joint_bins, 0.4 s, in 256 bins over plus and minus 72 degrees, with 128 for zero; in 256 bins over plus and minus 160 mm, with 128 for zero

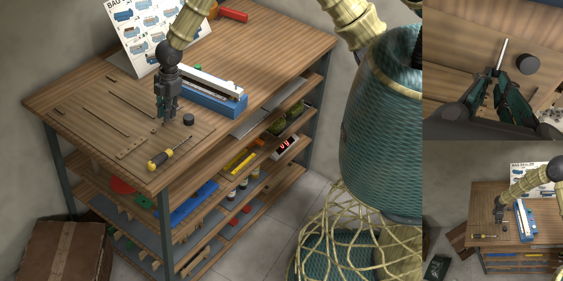R joints 139 17 8 109 -27 -29 -31, 727 -250 51, 8 9 -99, -75 66 0, 16. Torso joints 581. Base. Camera 601 1131 1276, -1 -71 -70, -100 1 0

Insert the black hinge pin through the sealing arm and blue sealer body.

141 124 118 129 142 122 149 17 128 128 128 128
